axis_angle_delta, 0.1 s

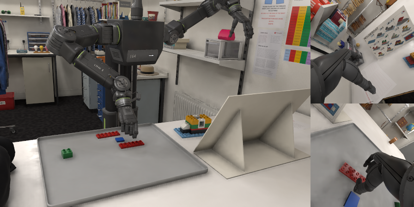R 516 -305 42, 0 0 -100, 98 -18 0, 24, tips 13 14 91, 13 65 91, 5 36 63, -8 34 55, -18 33 51. L 499 298 424, 0 0 -100, -100 0 0, 81, tips 13 10 103, 18 -89 104, 3 -89 105, -11 -90 102, -24 -88 86. Base. Camera 1326 -808 471, -76 58 -29, 59 81 5

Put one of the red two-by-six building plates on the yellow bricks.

right position: -0.1 0.0 -1.5; rotation: 0.17 -0.98 -0.06 0.2; gripper: 2.4; thumb: 0.0 0.0 0.0; middle: 0.0 0.0 0.0; little: 0.0 0.0 0.0
left position: 0.0 0.0 0.0
base: 0.0 0.0 0.0
